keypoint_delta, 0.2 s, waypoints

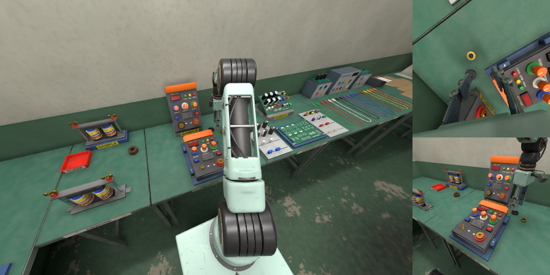R 65 572 683, 0 100 -2, 8 -2 -100, 60. Base. Camera 681, 0 72 69, 100 0 0

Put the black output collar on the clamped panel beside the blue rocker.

R482529534509499502491501502 B500500500
